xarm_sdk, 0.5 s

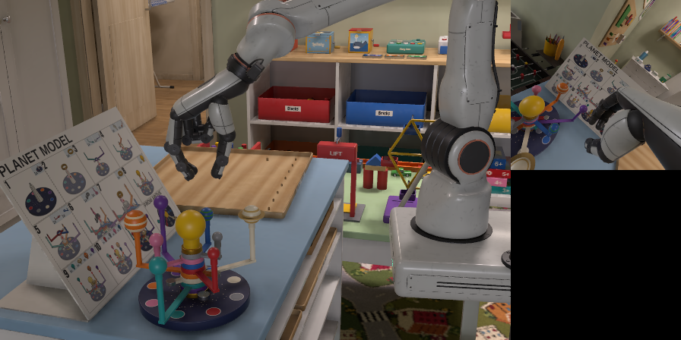R 555 200 193, -1 1 -100, 100 3 -1, 29, tips 21 41 177, 34 91 178, 9 91 178, -14 57 94, -30 55 84. Base. Camera 268 1311 590, 16 -93 -33, -99 -16 -2
arm.set_servo_cartesian([555.3, 199.6, 193.5, -179.7, -0.6, 91.7])
arm.set_gripper_position(178)
arm.move_thumb(20.8, 41.2, 176.9)
arm.move_index(33.8, 91.3, 177.7)
arm.move_middle(8.9, 90.9, 177.7)
arm.move_ring(-14.3, 57.4, 94.0)
arm.move_little(-30.2, 55.4, 84.4)
base.move(0.0, 0.0, 0.0)

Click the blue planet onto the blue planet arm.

arm.set_servo_cartesian([588.7, 83.4, 208.5, -179.9, -0.5, 93.4])
arm.set_gripper_position(181)
arm.move_thumb(21.0, 40.9, 176.7)
arm.move_index(33.8, 91.4, 177.7)
arm.move_middle(8.9, 90.1, 178.1)
arm.move_ring(-14.4, 57.5, 93.5)
arm.move_little(-29.7, 55.3, 84.4)
